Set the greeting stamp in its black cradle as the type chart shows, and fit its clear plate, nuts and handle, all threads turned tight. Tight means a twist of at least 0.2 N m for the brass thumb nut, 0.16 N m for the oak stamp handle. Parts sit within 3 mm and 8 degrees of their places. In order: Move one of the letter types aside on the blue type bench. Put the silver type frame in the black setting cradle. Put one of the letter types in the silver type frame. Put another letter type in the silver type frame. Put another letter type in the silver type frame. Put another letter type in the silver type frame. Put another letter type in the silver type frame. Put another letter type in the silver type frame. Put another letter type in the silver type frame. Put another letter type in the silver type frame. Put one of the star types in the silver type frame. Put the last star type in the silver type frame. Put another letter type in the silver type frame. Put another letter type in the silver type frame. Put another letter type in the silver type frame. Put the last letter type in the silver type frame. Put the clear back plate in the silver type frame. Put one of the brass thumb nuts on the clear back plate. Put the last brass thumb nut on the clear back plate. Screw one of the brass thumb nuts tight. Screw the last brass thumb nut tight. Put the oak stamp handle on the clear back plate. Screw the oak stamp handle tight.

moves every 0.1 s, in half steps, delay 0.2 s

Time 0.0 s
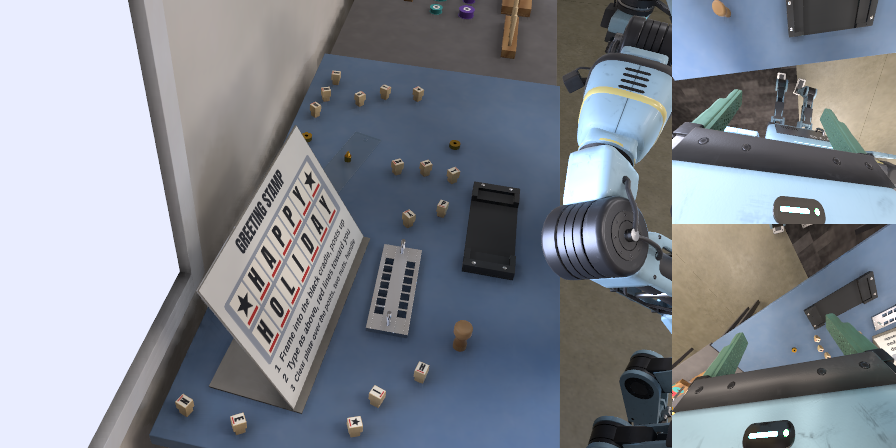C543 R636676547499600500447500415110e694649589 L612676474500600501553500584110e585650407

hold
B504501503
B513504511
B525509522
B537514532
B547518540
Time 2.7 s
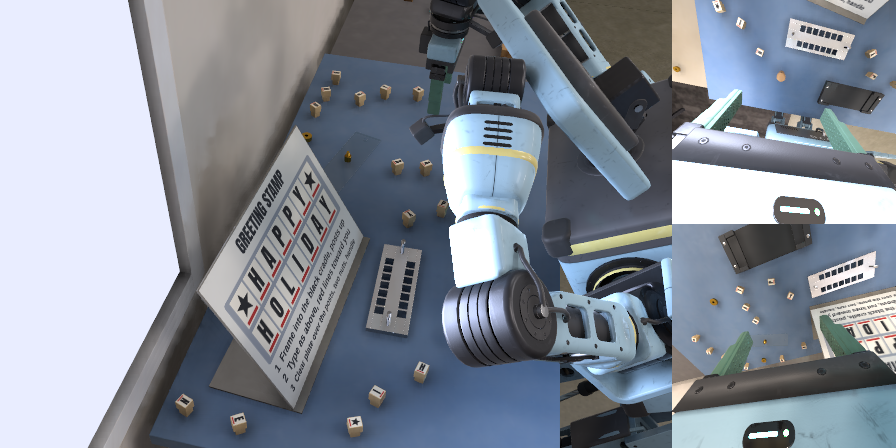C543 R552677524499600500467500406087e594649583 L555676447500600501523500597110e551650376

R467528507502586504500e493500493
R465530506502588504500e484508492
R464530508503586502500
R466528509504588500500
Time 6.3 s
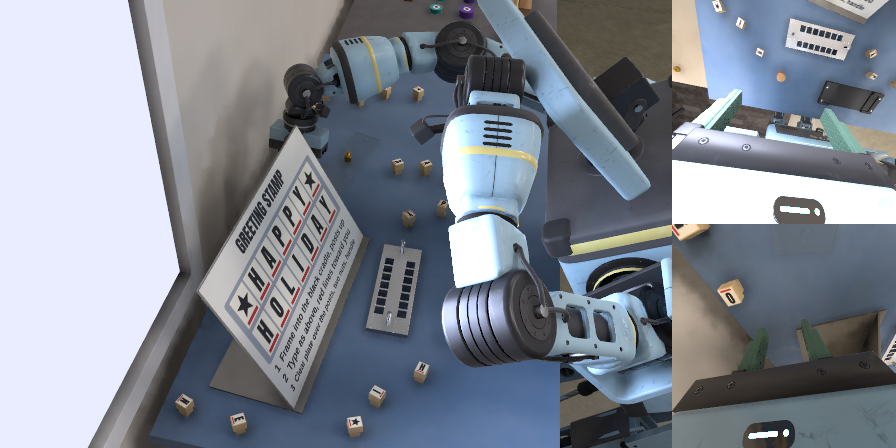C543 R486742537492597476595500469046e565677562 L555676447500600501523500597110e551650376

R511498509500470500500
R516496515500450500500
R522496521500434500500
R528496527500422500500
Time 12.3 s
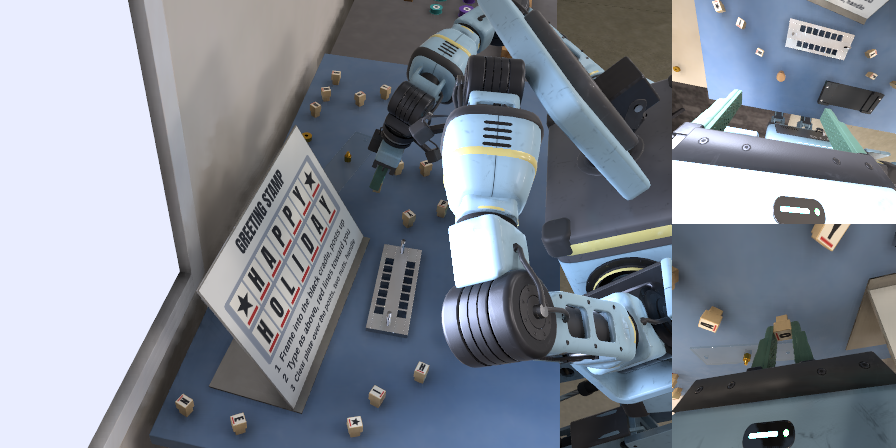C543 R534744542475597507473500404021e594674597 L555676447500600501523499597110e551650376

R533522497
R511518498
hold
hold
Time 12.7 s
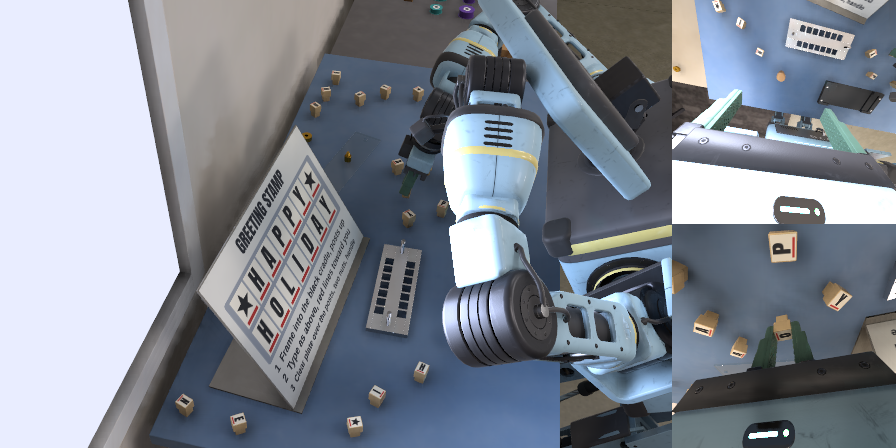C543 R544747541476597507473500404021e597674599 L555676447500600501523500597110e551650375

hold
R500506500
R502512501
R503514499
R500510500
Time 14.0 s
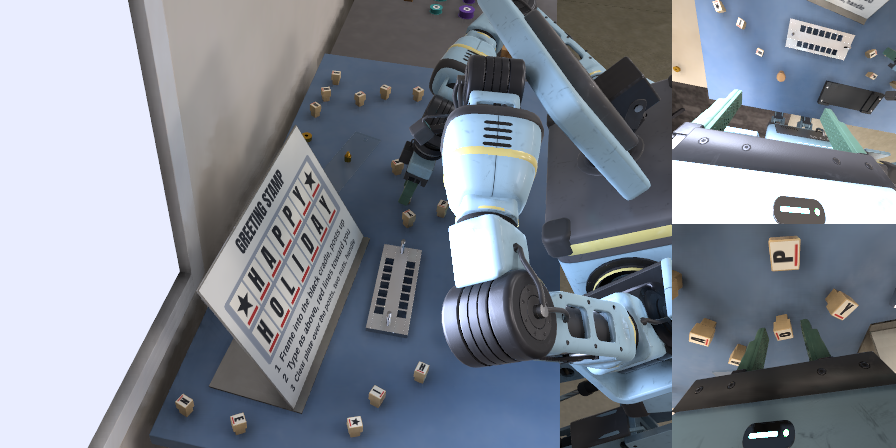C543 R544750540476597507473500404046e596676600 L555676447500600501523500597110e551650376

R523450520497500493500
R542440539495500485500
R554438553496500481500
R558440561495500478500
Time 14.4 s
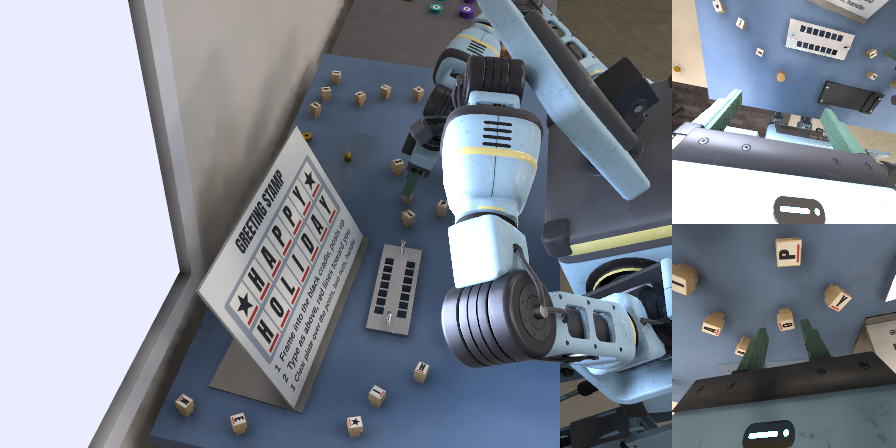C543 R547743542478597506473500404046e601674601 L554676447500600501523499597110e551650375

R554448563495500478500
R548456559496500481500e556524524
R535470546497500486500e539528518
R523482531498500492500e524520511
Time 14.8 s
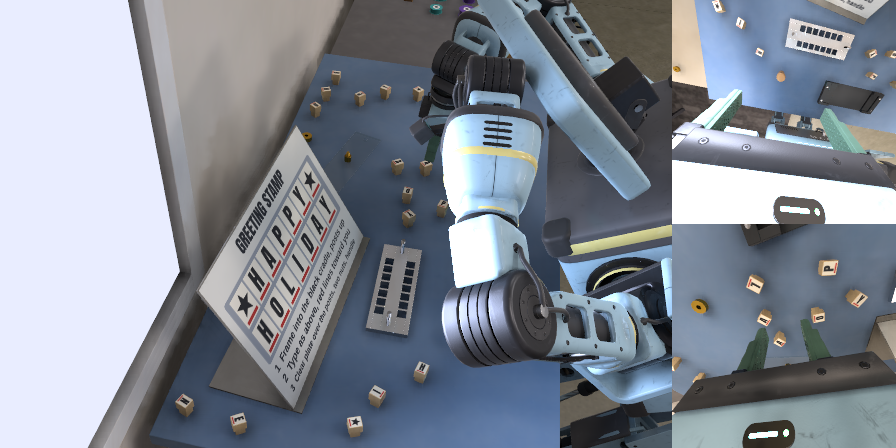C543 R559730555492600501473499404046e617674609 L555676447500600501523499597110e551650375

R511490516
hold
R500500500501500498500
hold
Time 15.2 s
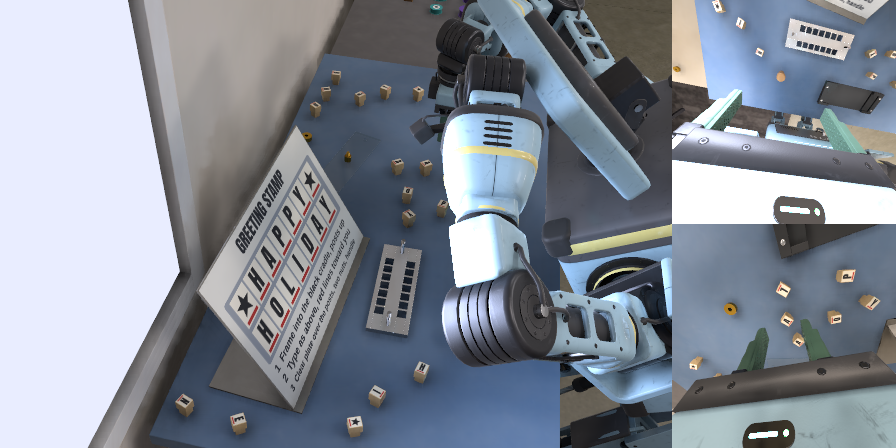C543 R565725562499600499473499404046e623679611 L555675447500600501523500597110e551650375

hold
B498497501
B497492503
B495486505
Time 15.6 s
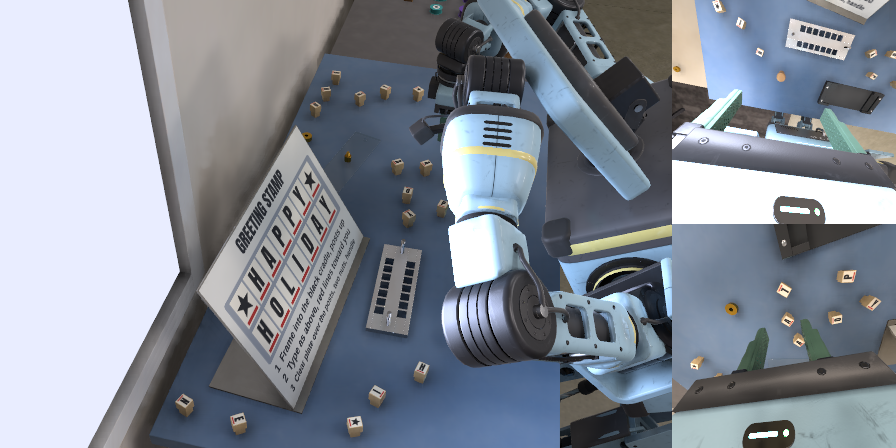C543 R565725562499600500473500404046e623679611 L555676447500600501523500597110e551650376

B493481507
B491476509
B490472511
B489469512
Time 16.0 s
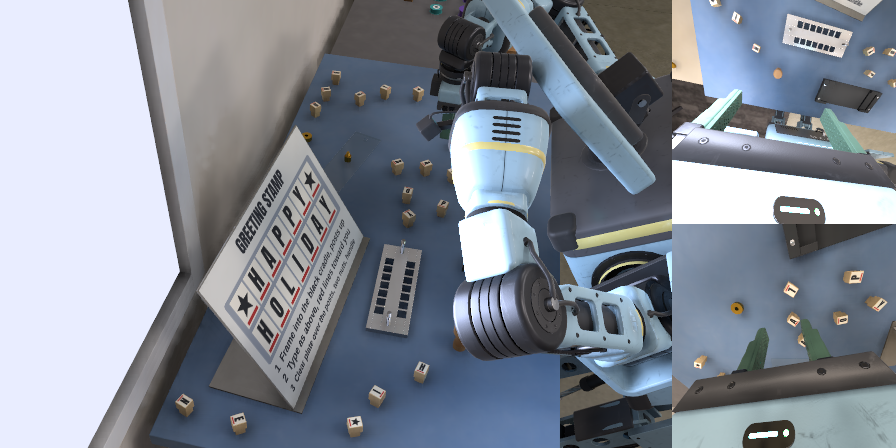C543 R566725565500600500474500403046e624679616 L558676451500600501521499598110e556650379

B488467513
B487465513
B487465513
B487465513
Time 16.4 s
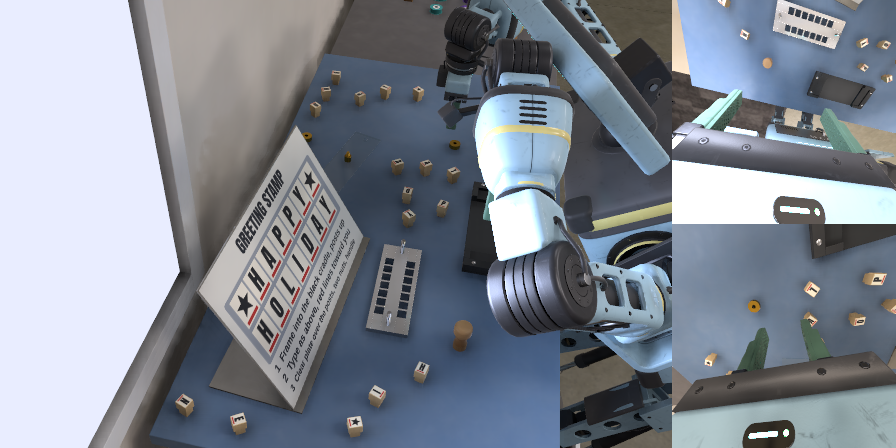C543 R571725575499600500478500402046e626679627 L566676460500600501518499598110e566650388

B488467513
B489469512
R498500499 B490471511
B491475510
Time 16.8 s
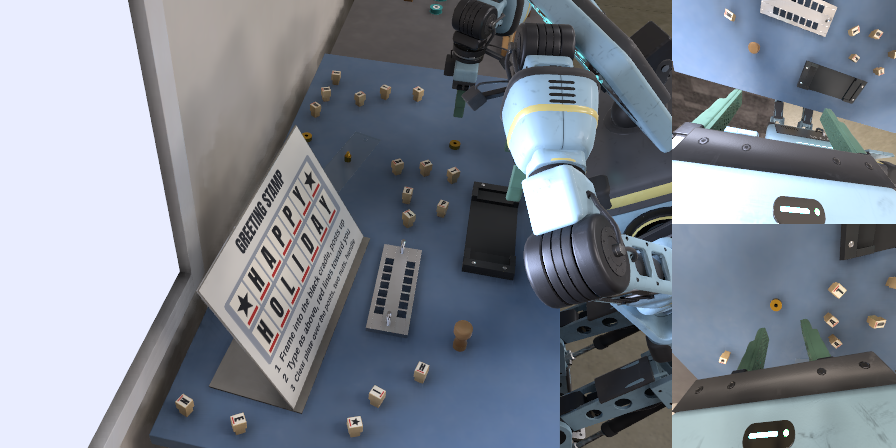C543 R576725587499600500482500402046e629679643 L577675472500600500513500599110e581650401

B492480508
B494485506
B496490504
hold
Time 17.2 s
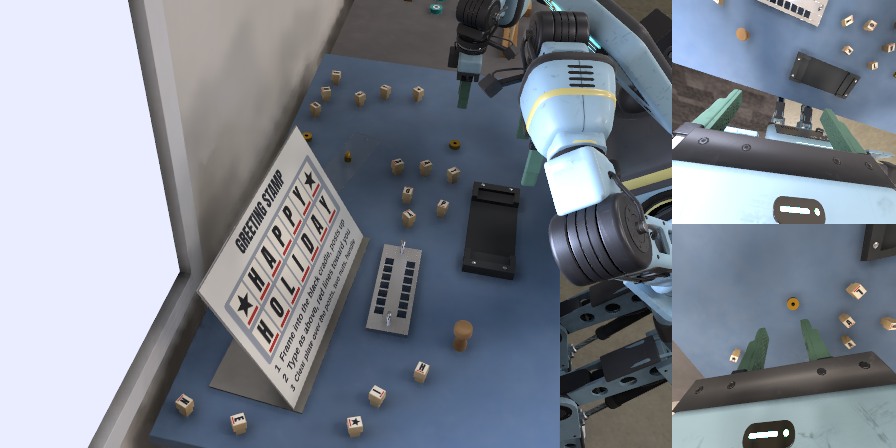C543 R578725594499600500485500401046e630679651 L583675479500600500510500599110e588650408

hold
hold
hold
hold
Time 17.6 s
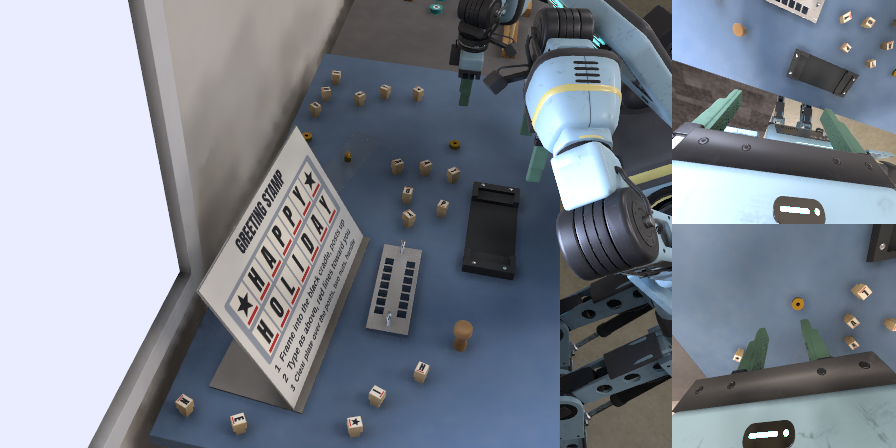C543 R579725595499600500485500401046e630679652 L584676480500600500510500600110e589650409

R495500497500516500489 L486500500500514500482
R489500491500534500500 L466498497500532500500
R482500484500554500500 L444500495500556500500
R477498480500574500500 L425502495500574500500
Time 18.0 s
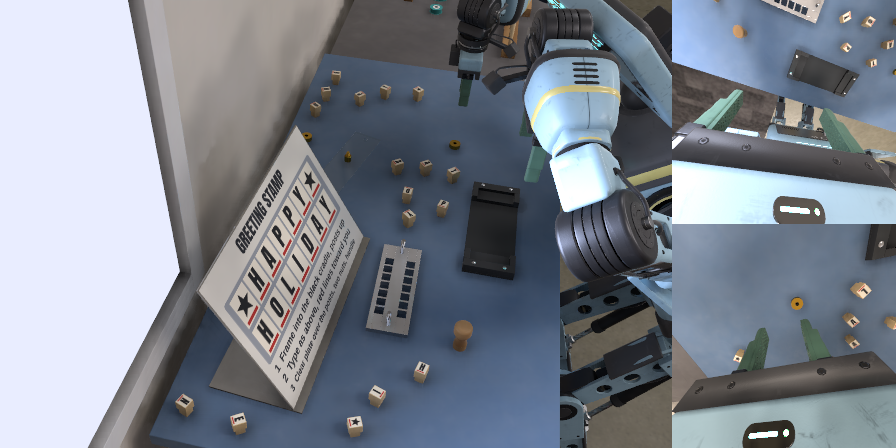C543 R578725595499600500481500402042e630678651 L583675480500600501514500599100e588651409

R474498478500586500500e471478482 L415510495500582500500e468534517
R472500477500590500500e472476480 L413518494499584502500e477526514
R471498474500592500500e471480479 L414536493499586502500e476532511
R471498474500598500500e469480478 L413554494499588502500e473544509
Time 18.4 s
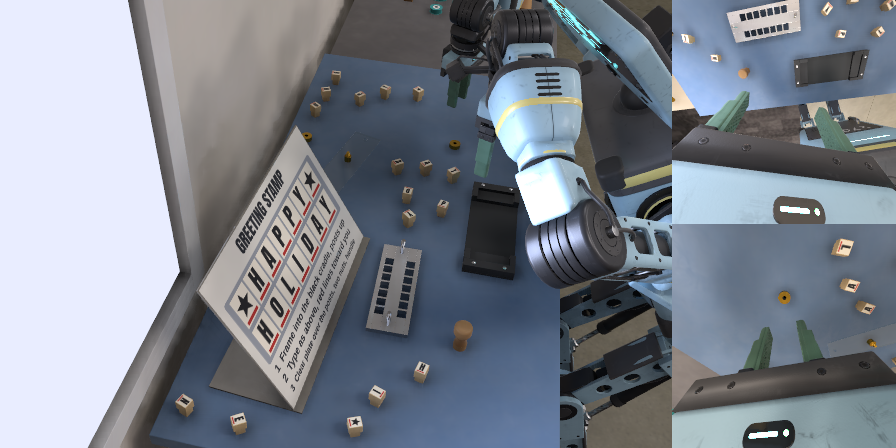C543 R573725590500600500428500431035e622674647 L565677479500600501567499574092e580659413

R468498472499602502500e470478476 L418574495501582503500e480540501
R468498472499602502500e471478474 L429588495502570501500e494526491
R470498473500602500500e471480472 L446594496502554501500e501512487
R470498473500604500500e467492474 L457600496501542503500e499522487
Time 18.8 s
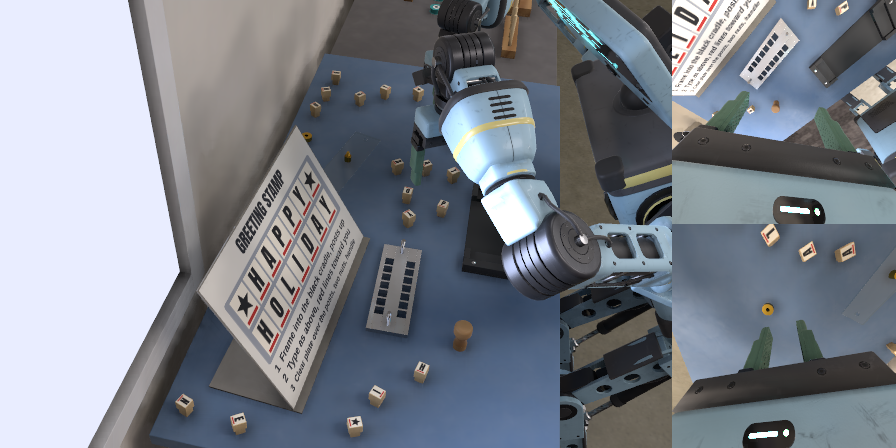C543 R566724585500600500400500499035e615669642 L547690478500600500598500520092e576667413

R468498472500604500500e467500477 L469602497499532502500e493536488
R468500472500604500500e470494473 L477602499500524500500
R470498473500604500500e473486471 L484600499502518501500
R470496473499602502500e477478469 L489600498502512501500
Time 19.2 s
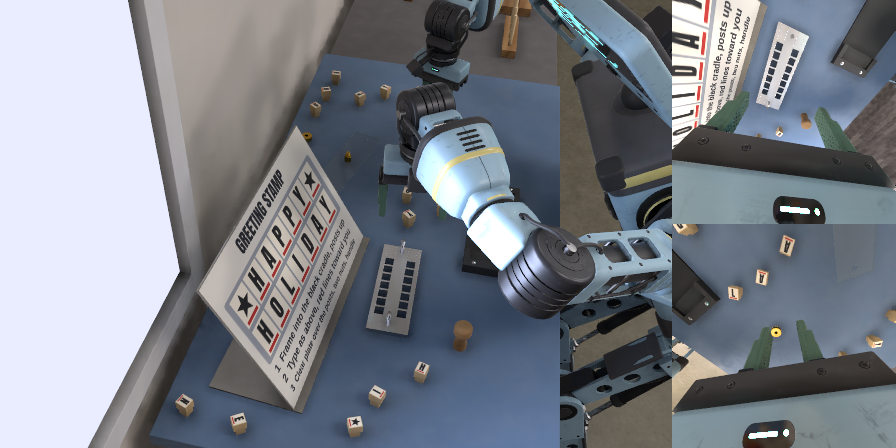C543 R559724579500600500430500571035e608668636 L538712477500600500599500489092e575674411

R470498473501602503500e477478466 L493598500500508500500
R468500472500602500500e476480463 L494592501500504500500e493554496
R468500472500604500500e475480460 L497576501
R467498474500604500500e479480463 L500552500
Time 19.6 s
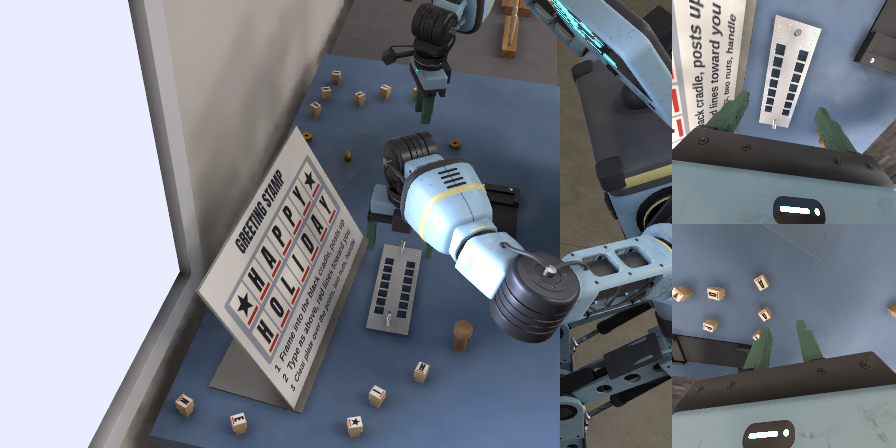C543 R552724573499600500501500600035e603663628 L535734477500600500598500481092e573685410

R471506474500602500500e473504471 L500526500
R471522474500600500500
R475550479500580500500
R484576485500552500500
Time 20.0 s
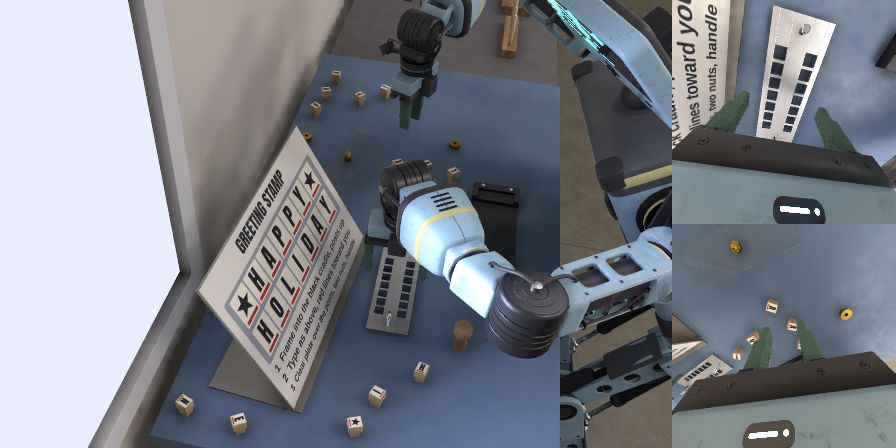C543 R545724568500600500565500576035e598662623 L535744477500600500598500481092e573689410

R493576493500528500500
R497556498499510502500 L500500500
R500530500499502502500
hold
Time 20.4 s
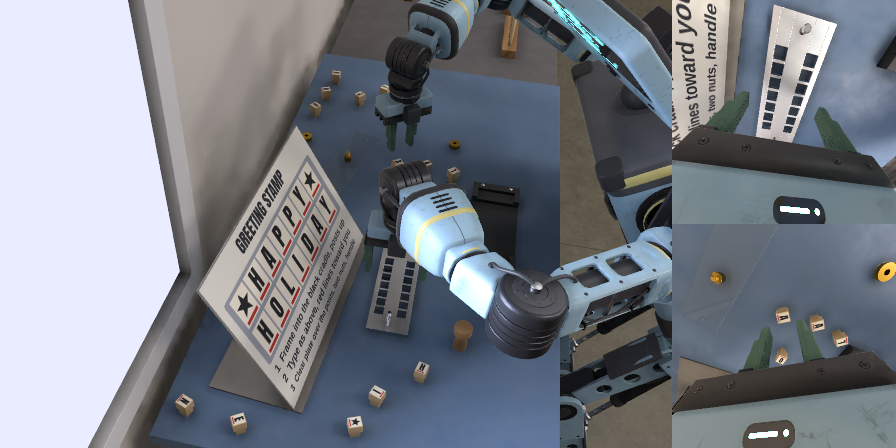C543 R541739564500600500591500541035e592668619 L535744477500600500598500481092e573689410

hold
R500500500 L502512497
L503526495
L503534495
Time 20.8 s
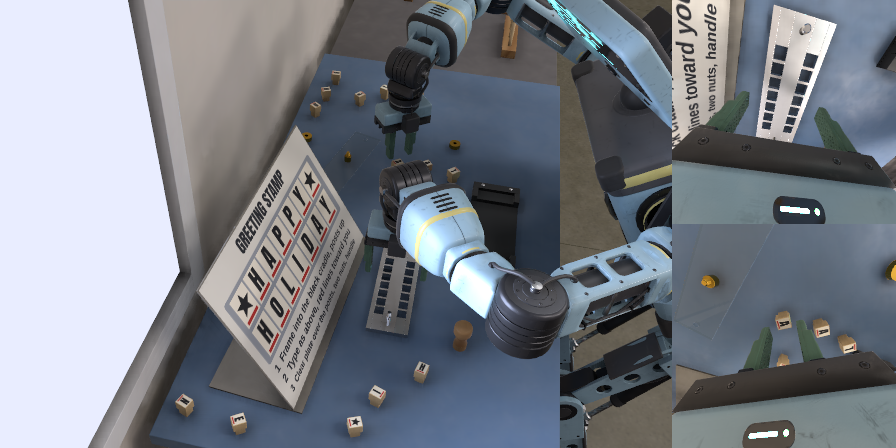C543 R541741564499600500592501540035e592669619 L535744477500600500598500481092e573689410

L501536498
L500534500
L500528500500500500470
L500516500
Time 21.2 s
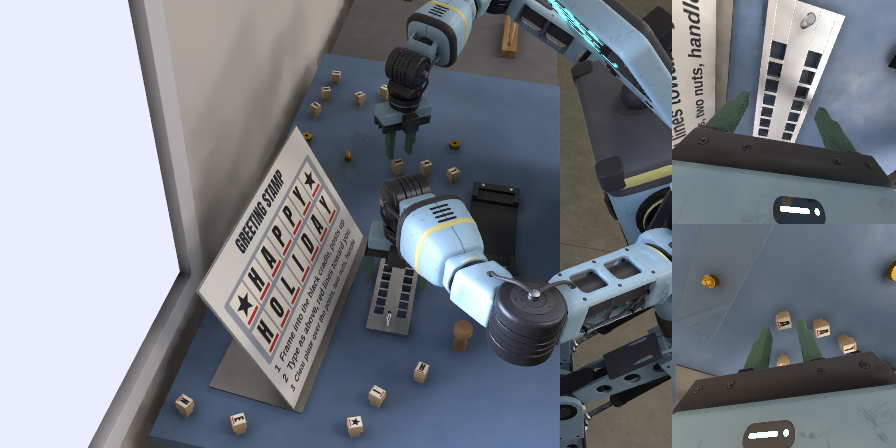C543 R541742564499600499591501540035e592669619 L535752476500600500598500481092e573694409

L500504500
hold
L502496501
L502482501
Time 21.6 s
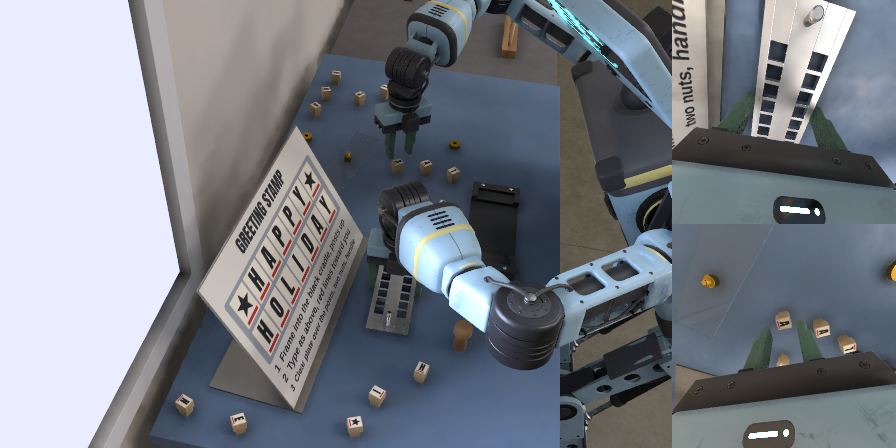C543 R541742564499600499591501540035e592669619 L535755476500600500598500481076e573695409

L502462504
L511438516
L525424535
L547442561500502500500e486464534
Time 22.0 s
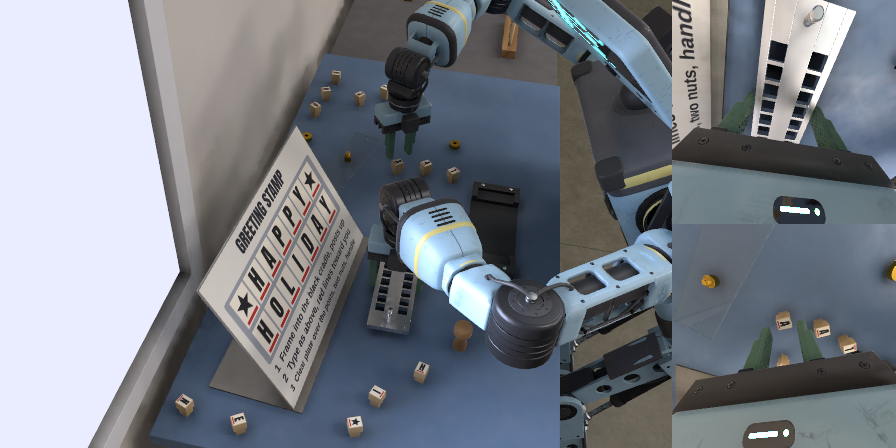C543 R541742564499600500591501540035e592669619 L536751477500600500598500481076e573693409

L566470583500504500500e480474546
L566490585e476490556
L557500574500502500500e479492555
L543502556
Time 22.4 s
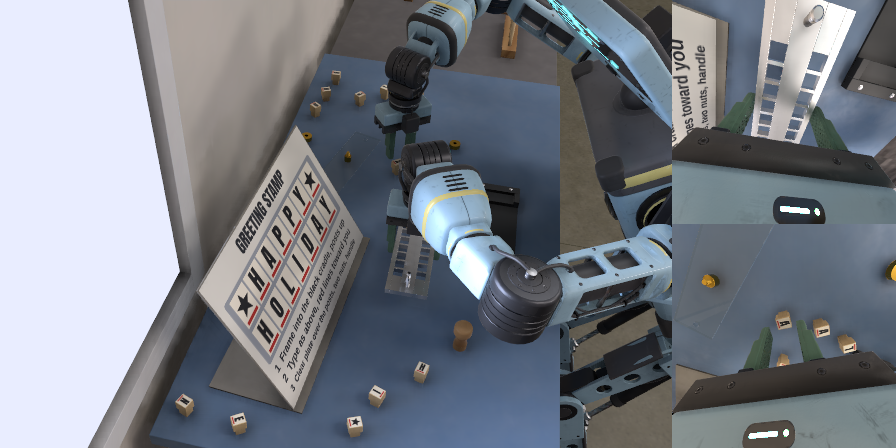C543 R541741564499600500591501540035e592668619 L546740489500600500598500480076e570686416

L528500534
L514500516
hold
hold
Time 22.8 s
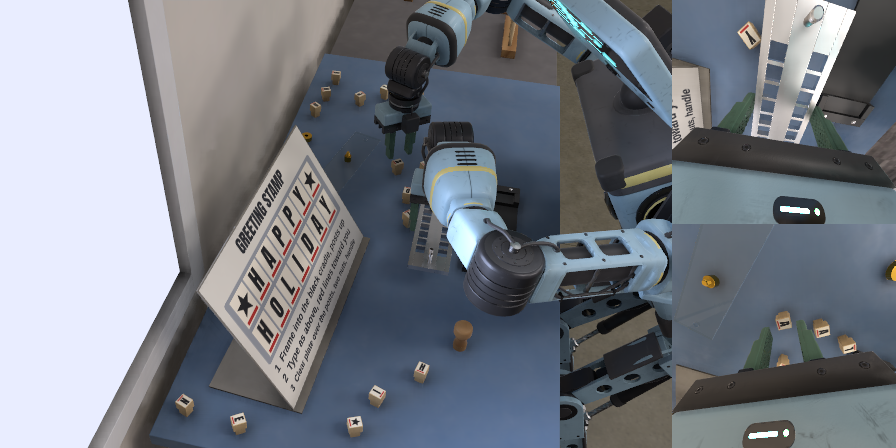C543 R541742564499600500591501540035e592668619 L555740502500600500598500479076e566685425

hold
L515496507
L532496516
L555494528
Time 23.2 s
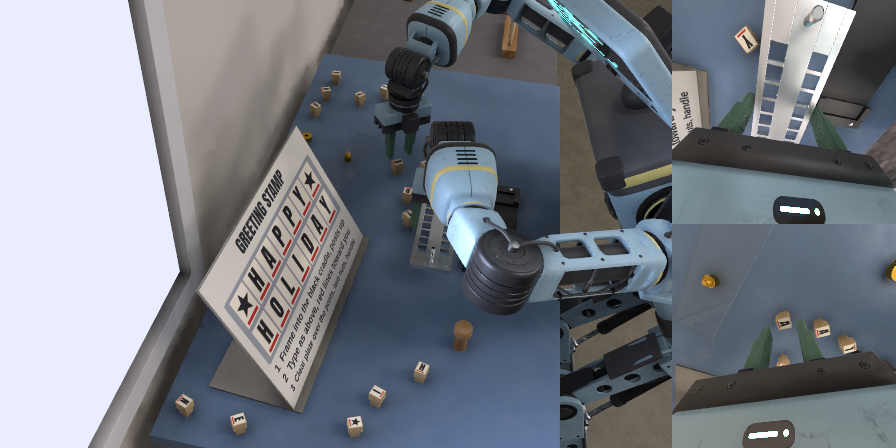C543 R541742564499600500591501540035e592668619 L556740503500600500598500479076e566686426

L575492539
L591492547e489486550
L599496549e491486563
L586516541e491496558
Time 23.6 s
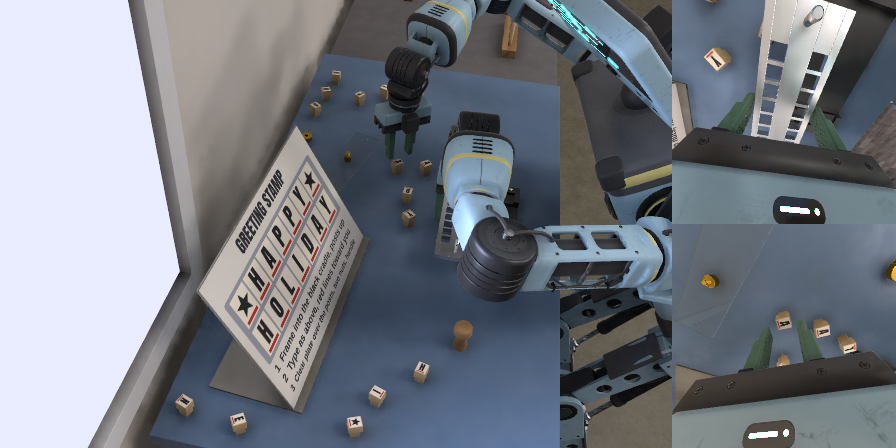C543 R541742564499600500591501540035e592668619 L570739510499600501598501479076e565685431

L563538531
L532542516
L511532505
L502516501
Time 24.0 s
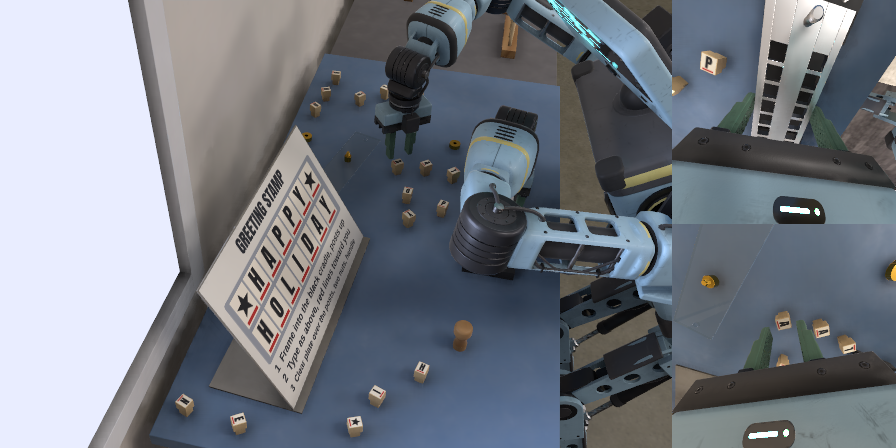C543 R541742564499600500591501540035e592669619 L587745518500600501598501479076e563684444

L500504500
hold
hold
L498496499499500509500
L498494499498500518500
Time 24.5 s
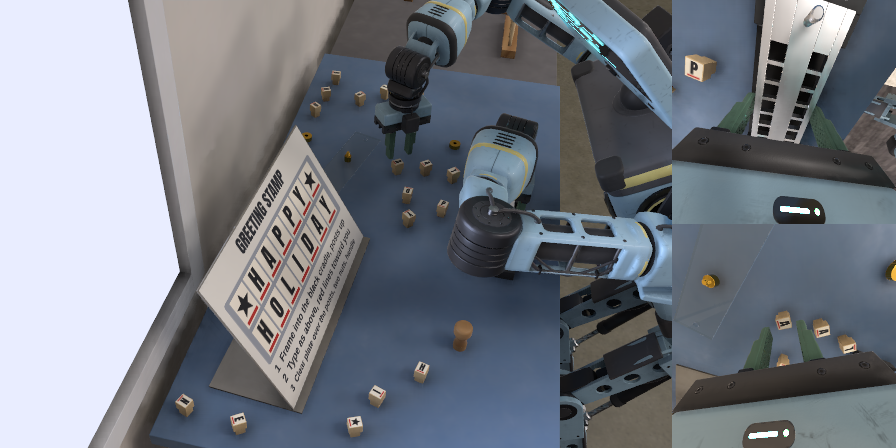C543 R541742564499600499591501540035e592669619 L587748518500600501598501479076e563687445

L500500500499500513500
L500506500
L500506504
L500502507
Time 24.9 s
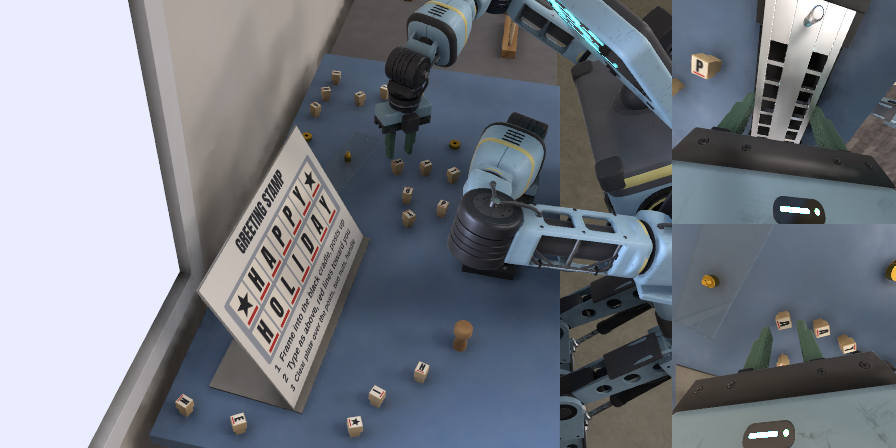C543 R541741564499600499591501540035e592669619 L587748518491600500597509479076e563685447

L501500506503500499500
L502502501506500499500
L504502500
L507500500501500498500
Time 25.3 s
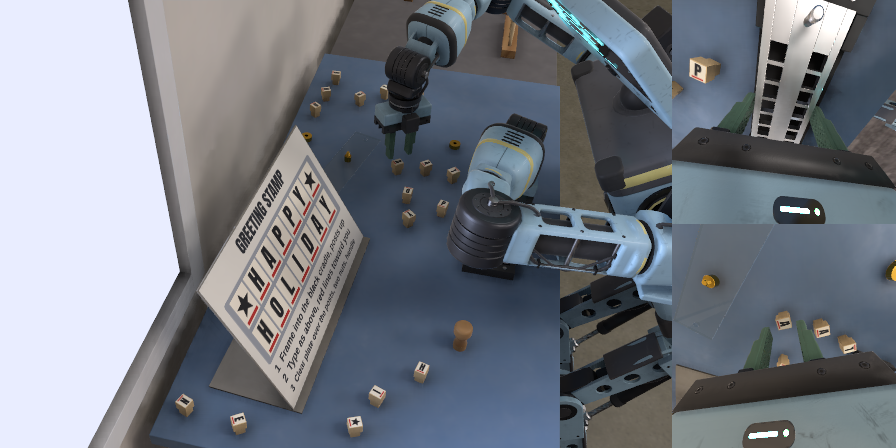C543 R541742564499600499591501540035e592669619 L587749519491600500597509479076e563686448

L506500499498500492500
L502504501496500483500
L500504500
L498502499
